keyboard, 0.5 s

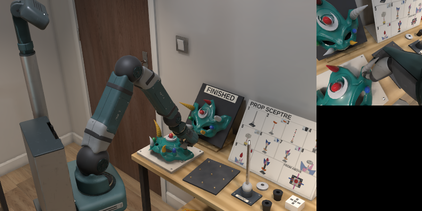R 65 1027 1607, -25 80 55, 92 37 -12, 8, tips 16 31 124, 15 65 125, 7 44 64. Base. Camera 1906, -3 46 89, 100 6 0

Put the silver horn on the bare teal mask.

> a3 f4 w3 q1 x8
